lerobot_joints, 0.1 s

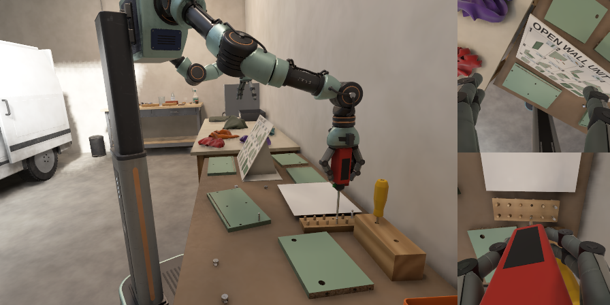R joints 4 52 52 57 -70 -5, 356 -669 179, 1 -1 -100, 90 -45 2, 36, tips 0 -31 144, 12 20 147, -12 24 145. L joints 39 -15 75 -13 -115 94, 588 126 375, 0 0 -100, 0 -100 0, 126, tips 0 75 145, 12 -74 147, -12 -74 147. Torso joints 938. Base. Camera -310 -1131 458, 50 83 -25, 85 -53 -4
{"right_j1.pos": 3.8, "right_j2.pos": 52.3, "right_j3.pos": 51.6, "right_j4.pos": 56.6, "right_j5.pos": -69.8, "right_j6.pos": -4.8, "right_grip.pos": 29, "right_thumb_x.pos": 0.0, "right_thumb_y.pos": -30.8, "right_thumb_z.pos": 144.3, "right_index_x.pos": 11.5, "right_index_y.pos": 20.4, "right_index_z.pos": 147.3, "right_middle_x.pos": -11.5, "right_middle_y.pos": 24.5, "right_middle_z.pos": 145.2, "left_j1.pos": 38.9, "left_j2.pos": -14.8, "left_j3.pos": 75.3, "left_j4.pos": -12.6, "left_j5.pos": -114.6, "left_j6.pos": 94.1, "left_grip.pos": 100, "left_thumb_x.pos": 0.0, "left_thumb_y.pos": 75.1, "left_thumb_z.pos": 145.4, "left_index_x.pos": 11.5, "left_index_y.pos": -74.1, "left_index_z.pos": 146.5, "left_middle_x.pos": -11.5, "left_middle_y.pos": -74.1, "left_middle_z.pos": 146.5, "t1.pos": 938.4, "forward.pos": 0.0, "left.pos": 0.0, "turn_left.pos": 0.0}

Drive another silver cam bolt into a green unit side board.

{"right_j1.pos": 3.9, "right_j2.pos": 52.3, "right_j3.pos": 51.5, "right_j4.pos": 56.6, "right_j5.pos": -69.8, "right_j6.pos": -5.0, "right_grip.pos": 17, "right_thumb_x.pos": 0.0, "right_thumb_y.pos": -0.3, "right_thumb_z.pos": 132.8, "right_index_x.pos": 11.5, "right_index_y.pos": -10.9, "right_index_z.pos": 133.2, "right_middle_x.pos": -11.5, "right_middle_y.pos": 7.5, "right_middle_z.pos": 139.3, "left_j1.pos": 38.9, "left_j2.pos": -14.8, "left_j3.pos": 75.2, "left_j4.pos": -12.6, "left_j5.pos": -114.6, "left_j6.pos": 94.1, "left_grip.pos": 100, "left_thumb_x.pos": 0.0, "left_thumb_y.pos": 75.2, "left_thumb_z.pos": 145.4, "left_index_x.pos": 11.5, "left_index_y.pos": -74.1, "left_index_z.pos": 146.5, "left_middle_x.pos": -11.5, "left_middle_y.pos": -74.1, "left_middle_z.pos": 146.5, "t1.pos": 938.3, "forward.pos": -0.1, "left.pos": -0.1, "turn_left.pos": 0.0}
